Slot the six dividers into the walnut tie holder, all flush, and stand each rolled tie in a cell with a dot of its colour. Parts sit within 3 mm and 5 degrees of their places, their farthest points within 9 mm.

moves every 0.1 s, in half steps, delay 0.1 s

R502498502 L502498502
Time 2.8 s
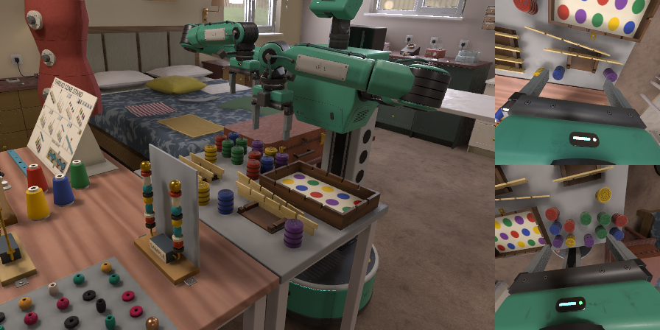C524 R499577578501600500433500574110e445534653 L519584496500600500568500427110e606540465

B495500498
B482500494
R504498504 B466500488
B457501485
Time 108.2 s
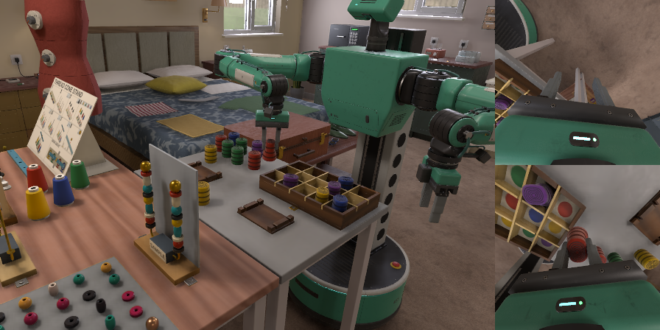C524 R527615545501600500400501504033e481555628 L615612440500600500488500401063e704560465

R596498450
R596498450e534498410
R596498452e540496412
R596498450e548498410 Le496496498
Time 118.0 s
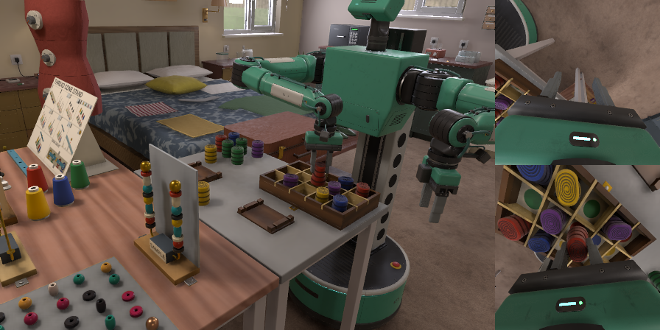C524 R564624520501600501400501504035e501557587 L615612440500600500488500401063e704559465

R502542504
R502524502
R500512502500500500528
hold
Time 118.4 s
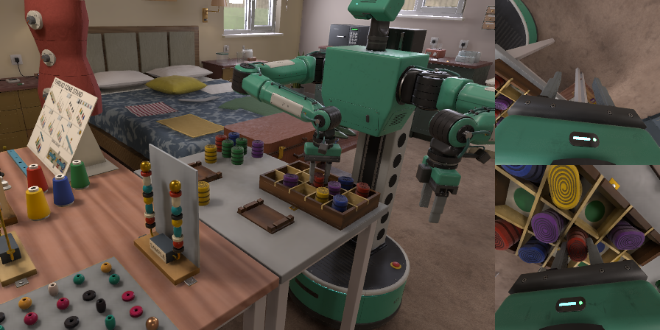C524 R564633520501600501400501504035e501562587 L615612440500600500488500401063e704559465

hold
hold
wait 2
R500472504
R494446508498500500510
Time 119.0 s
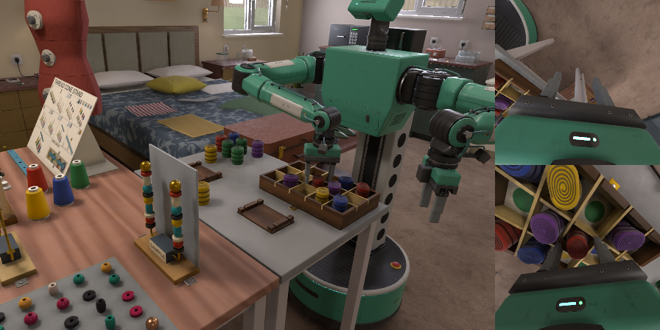C524 R564634520501600501400501504063e501562587 L615612440500600500488500401063e704559465

R473446531
R446462556e457474562
R429480571e447482582
R425494577e450494588
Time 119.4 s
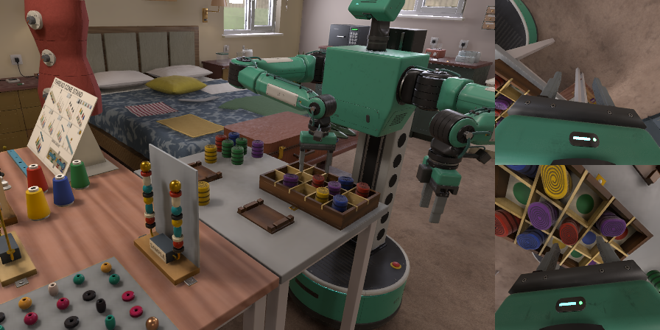C524 R558624525501600500400501504073e496556594 L615612440500600500488500401063e704559465

R425502579502500500500e452502594
R423502581e456498600
R423504581e461500606
R423502579e469500605
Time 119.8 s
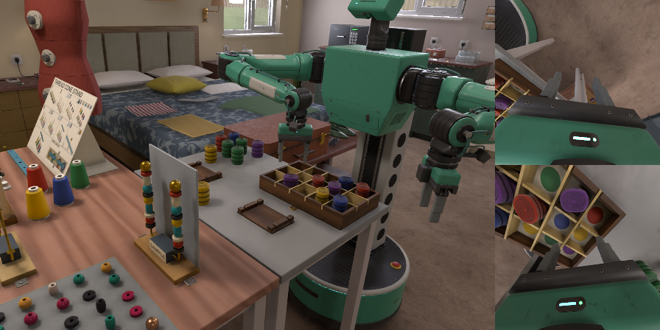C524 R544624539501600500400501504073e485555615 L615612440500600500488500401063e704558465

R421502579e477500605
R423502579e482500605
R423502579e489500607
R423502579
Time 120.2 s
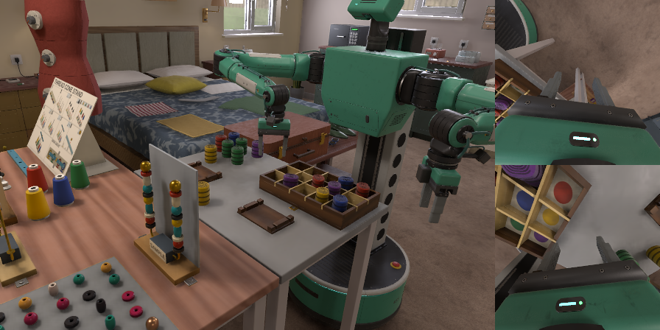C524 R527625556501600500400501504073e479555638 L615613440500600500488500401063e704559465

R423504579
R423500577
R427502577
R431502573
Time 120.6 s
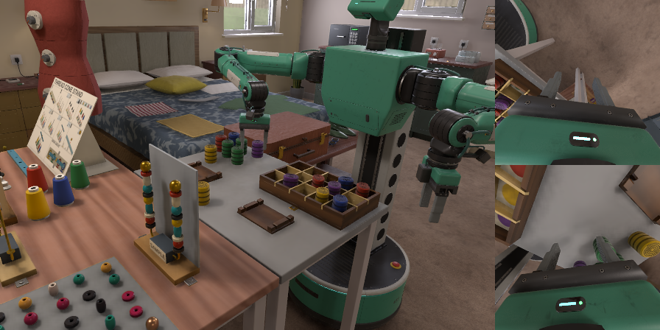C524 R510625572501600500400501504073e479556661 L615612440500600500488500401063e704559465

R443502561500500500500e515498571
R458500544 Le496504498
R479500523e507498520
hold
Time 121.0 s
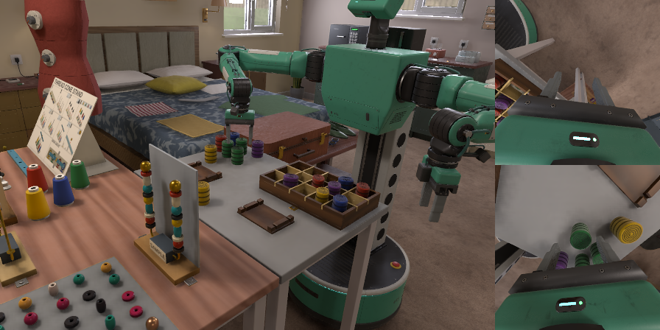C524 R496626586501600500400501504073e482556677 L615612440500600500488500401063e704558465

R500496500
hold
hold
hold
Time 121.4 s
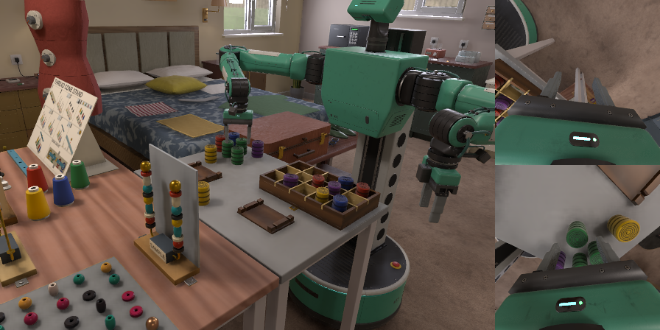C524 R495626587501600500400501504073e482556678 L615612440500600500488500401063e704560465

hold
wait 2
R500520500
R502540500
R502554500
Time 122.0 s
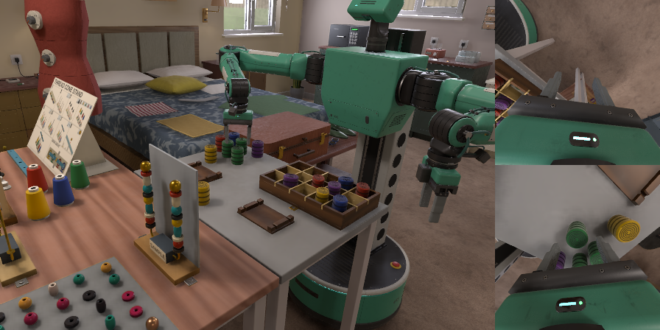C524 R495628587501600500400501504073e482557678 L615612440500600500488500401063e704560465

R500550500500500500482
R500536502
R502518504
hold
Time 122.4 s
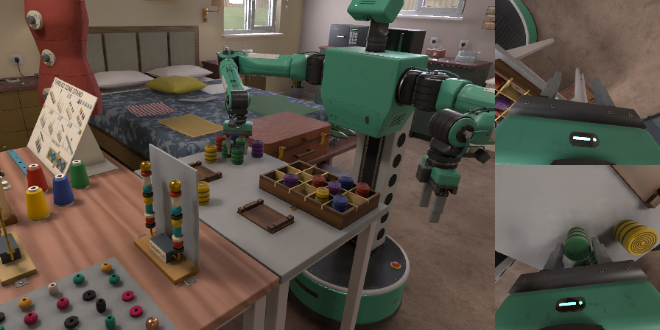C524 R495638587501600501400501504055e482561676 L615612440500600500488500401063e704560465

hold
R500498502500500500483
hold
R500498500500500500497
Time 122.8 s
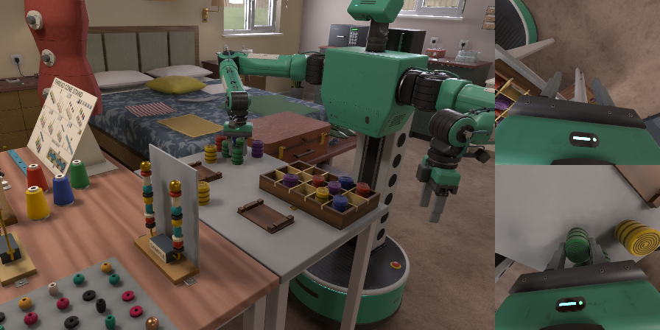C524 R495639587501600500400501504039e482562676 L615612440500600500488500401063e704560465

hold
R502496502
R504474500
R508448494
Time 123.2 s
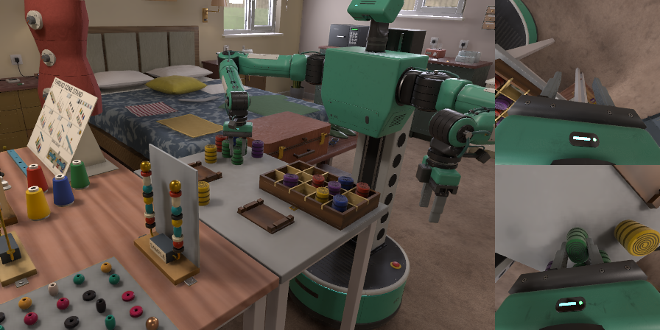C524 R495638587501600501400501504036e482561676 L615612440500600500488500401063e704560465

R521424479e495466480
R537414464e492456458
R550420450
R560432441
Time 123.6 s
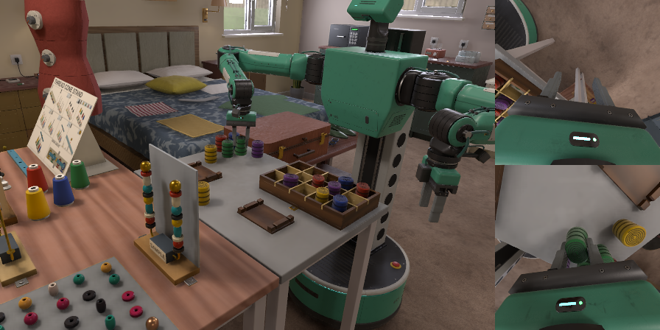C524 R499625582501600500400501504036e481555672 L615612440500600500488500401063e704560465

R567458433
R573484427
R579498423
R579500423e503492386
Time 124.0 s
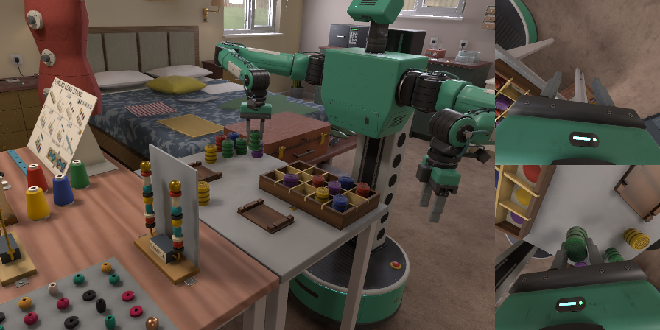C524 R513615568501600501400501504036e479550654 L615612440500600500488500401063e704561465

R579498423e509490388
R577496423e517494387
R577498425e523498391
R579498423e531502389
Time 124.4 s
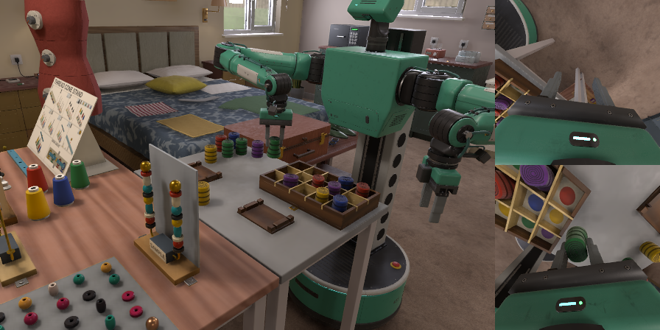C524 R528615553501600501400501504036e481549630 L615612440500600500488500401063e704560465

R579498423e535500394
R577498425e542502398
R577498423e548504400
R577498425e554504404
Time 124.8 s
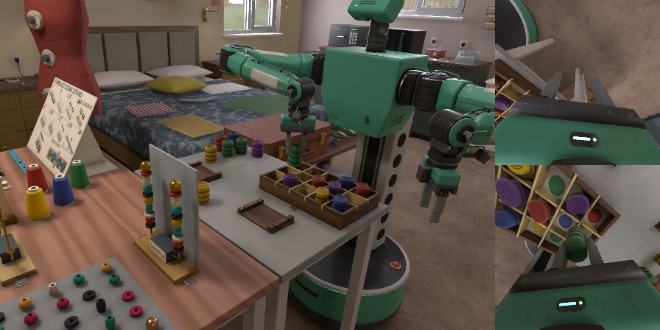C524 R547615534501600501400501504036e489548607 L615612440500600500488500401063e704560465

R579498423e560506405
R577498423e564504411
R577498425
R577498425
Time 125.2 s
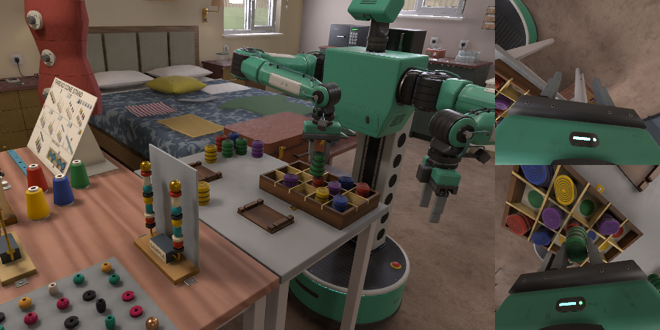C524 R563615518502600501400501504036e502549587 L615612440500600500488500401063e704560465

R575500425
R569502429
R558504443e566508447
R542506460e550502464
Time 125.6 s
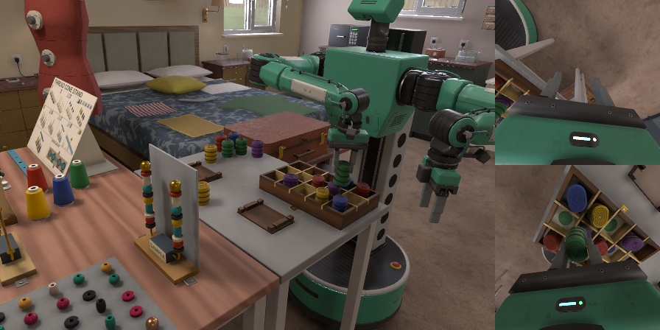C524 R578615503502600501400501504036e518551571 L615612440500600500488500401063e704560465

R521504481e527504481
R506500496
hold
hold
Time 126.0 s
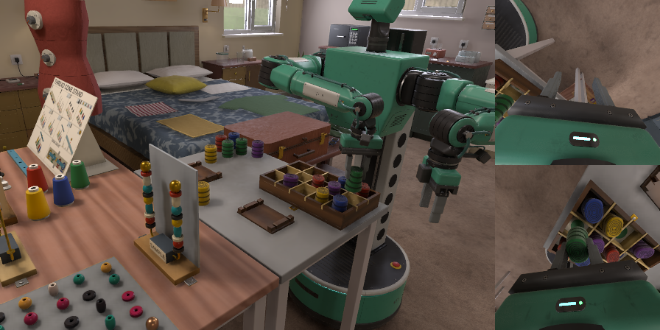C524 R585617496502600501400502504036e525551566 L615612440500600500488500401063e704560465

hold
hold
hold
R500496504
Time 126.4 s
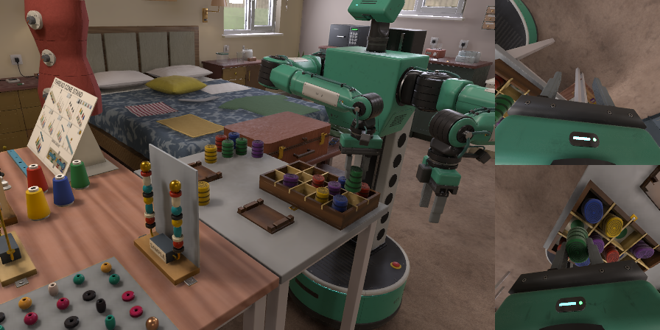C524 R585617496502600501400502504036e525551567 L615612440500600500488500401063e704560465

hold
hold
hold
R500516504
R502538504
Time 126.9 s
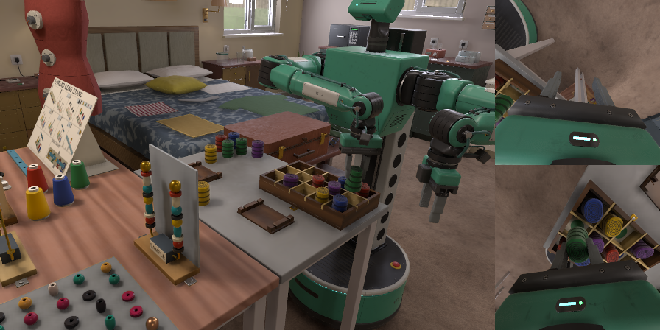C524 R585616496502600501400502504036e525551567 L615612440500600500488500401063e704560465

R502554504
R502558502498500502500
R500554502
R502540502
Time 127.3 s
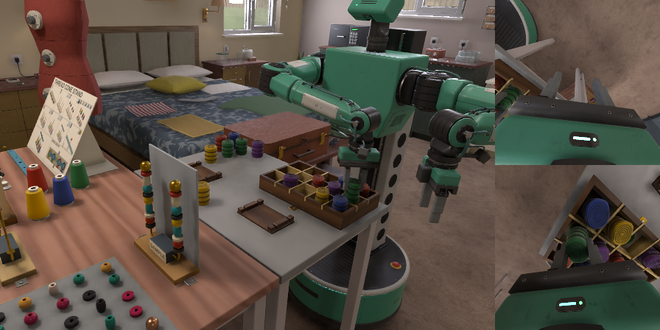C524 R586628496501600500400501504036e525557566 L615612440500600500488500401063e704560465

R500524504
R500512504500500500527e504504496
hold
R502498502
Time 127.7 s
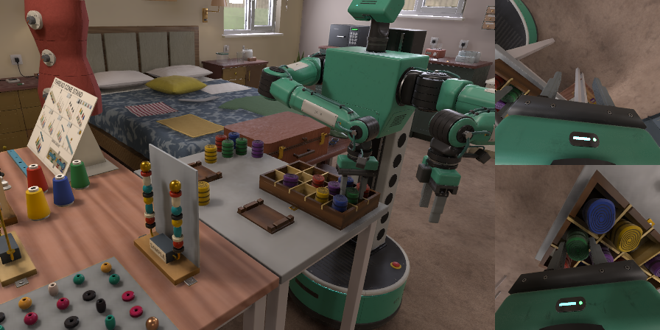C524 R586634496501600500400501504056e525561566 L615612440500600500488500401063e704560465

hold
hold
hold
R498472502
R492448504500500500510
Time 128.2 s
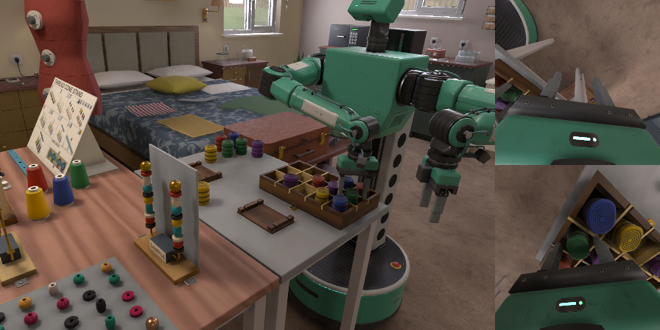C524 R586634496501600500400501504063e526560565 L615612440500600500488500401063e704560465

R462444506
R428460509
R404478510e450490538
R394494513e450494540
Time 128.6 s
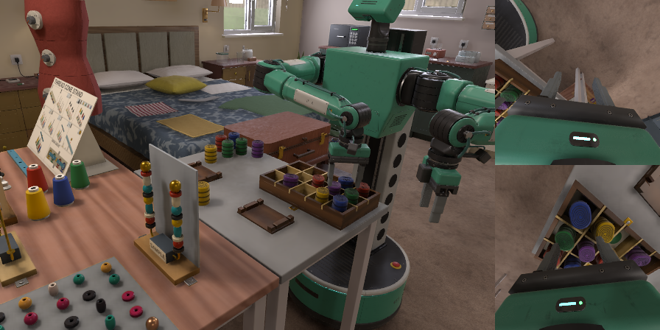C524 R575623497501600500400501504073e520556569 L615612440500600500488500401063e704560465

R392500513e450500544
R392502513e456504540
R394502513e458508542
R392502513e462508540
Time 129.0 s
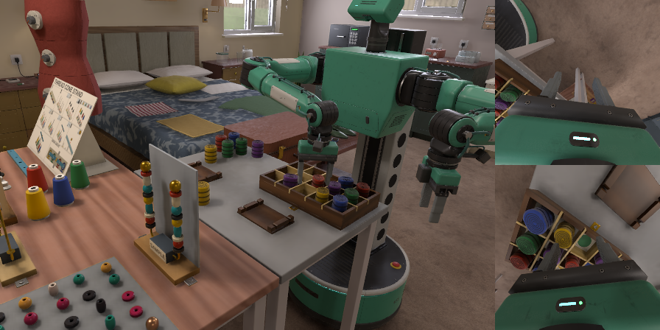C524 R553624499501600500400501504073e509555579 L615612440500600500488500401063e704560465

R392500513e466504540
R392500511e470506537
R392500511e473504535
R394500513500500500500
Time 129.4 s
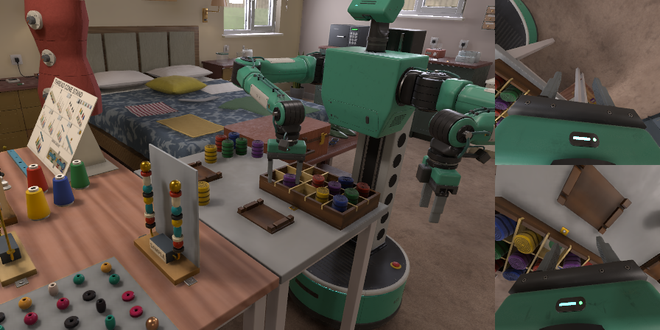C524 R532625500501600500400501504073e501556587 L615612440500600500488500401063e704560465

R394502513
R392500511
R392500513
R394500513e492504510
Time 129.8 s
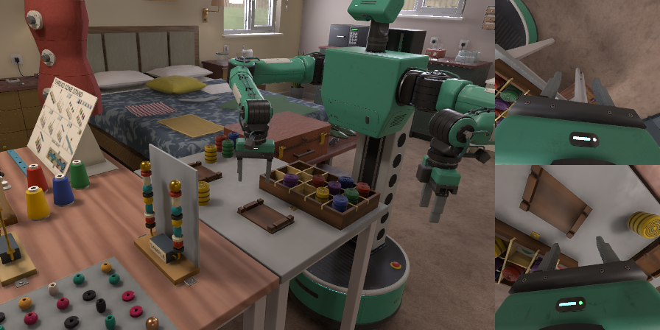C524 R507625502501600501400501504073e496558594 L615612440500600500488500401063e704560465

R394502513
R392500511
R396502510
R404500510
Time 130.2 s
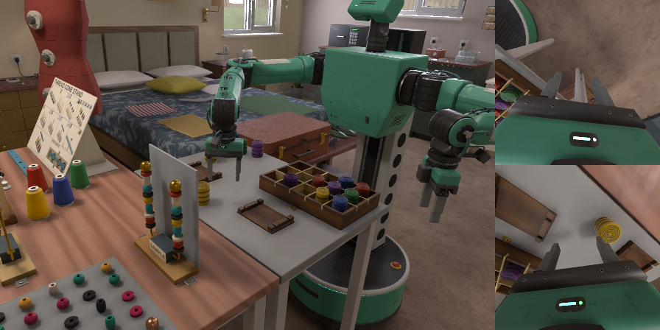C524 R484626504501600501400501504073e495559596 L615612440500600500488500401063e704560465

R422500509
R442500508
R470498505
hold
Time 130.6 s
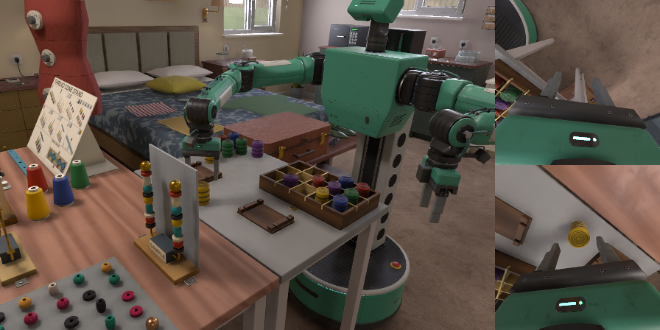C524 R469627505501600501400501504073e496561594 L615612440500600500488500401063e705560465

hold
R502498504
hold
R500502504
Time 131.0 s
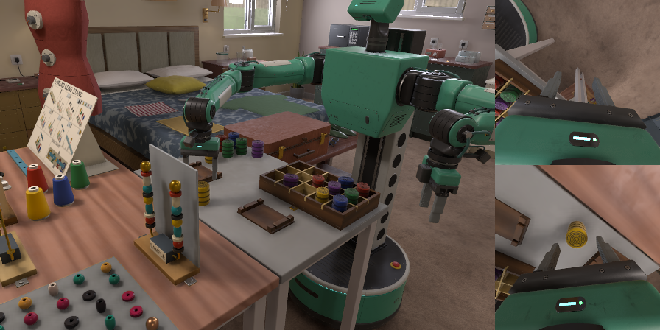C524 R468627505501600501400501504073e496561594 L615612440500600500488500401063e705560465

R502518502
R504538502e508520492
R504552502e509526488 Le494498496
R502550502500500500482e511528487
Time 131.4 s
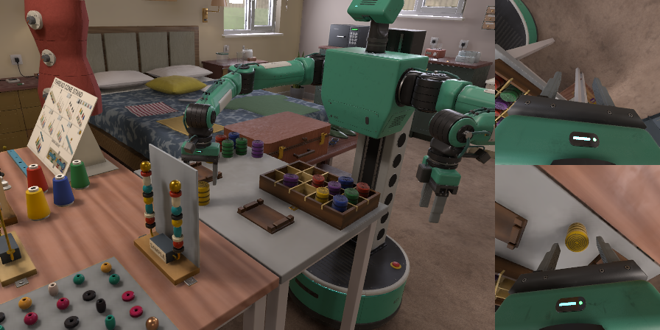C524 R469633505501600501400501504073e496563593 L615613440500600500488500401063e704561465

R502532502
R502518504
hold
R500500504
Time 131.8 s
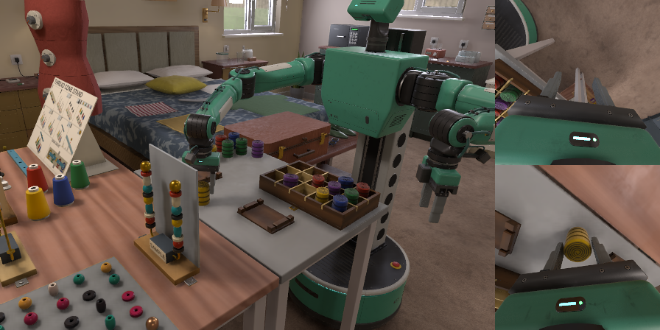C524 R469639505501600501400501504055e497567592 L615612440500600500488500401063e704560465

R500498504498500500483
hold
R502494504500500500497
R506472504
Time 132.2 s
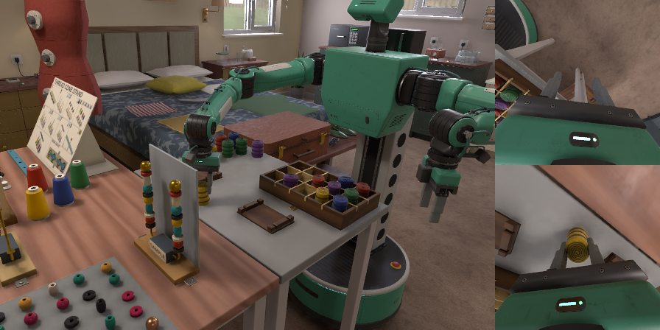C524 R469639505501600500400501504036e497567593 L615612440500600500488500401063e705560465

R514444505
R532420511
R553408516e483446527 Le496498498
R573416521e481448533
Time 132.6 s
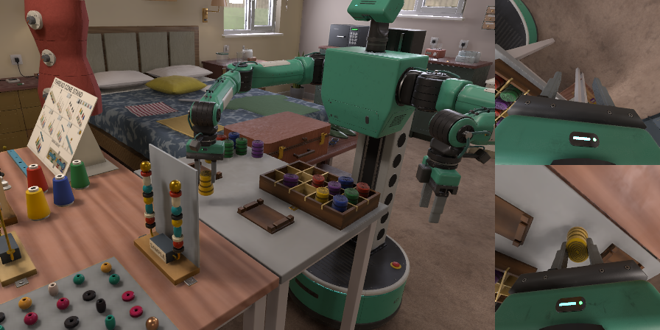C524 R474627506501600500400501504036e495562596 L615612440500600500488500401063e705560465

R591436524e485456529 Le494502494
R603466526
R611486527
R613494527
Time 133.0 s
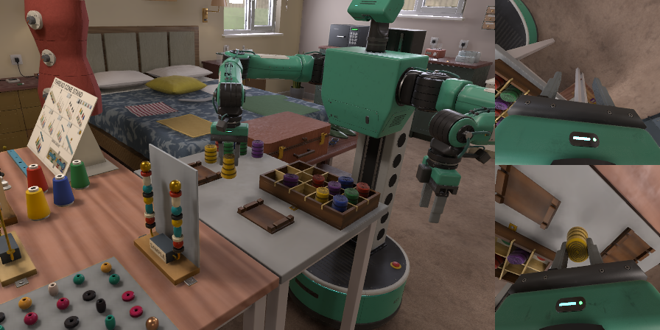C524 R490616510500600500400500504035e491552603 L615612440500600500488500401063e704560465

R613498527e498492506
R615500529e502490498
R617500529e506494490
R615498527e509494484
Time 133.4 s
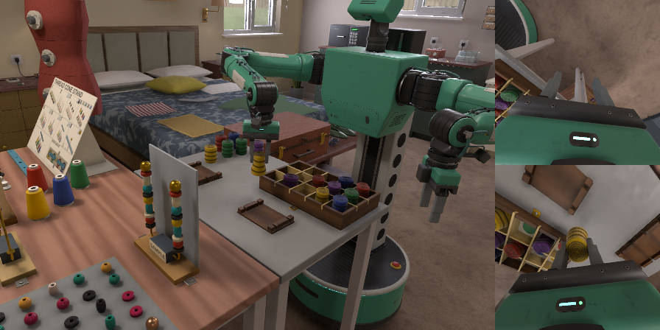C524 R516615517500600500400500504035e490550606 L615612440500600500488500401063e704560465

R615498527e513492477
R615498529e515494473
R613498529e519496467
R615498527e522498461
